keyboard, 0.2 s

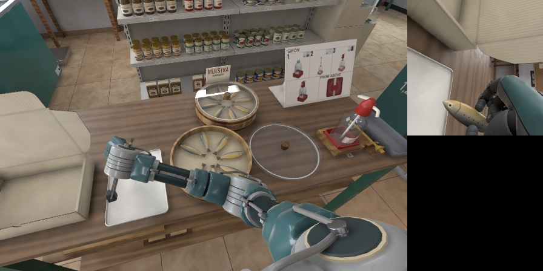R -264 578 407, 20 79 57, -94 -1 35, 12, tips 18 28 107, 18 65 108, 6 45 64, -10 43 57, -22 42 52. Base. Camera 1497, 0 76 65, 100 0 0

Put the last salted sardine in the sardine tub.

> d30 w1 e8 x12
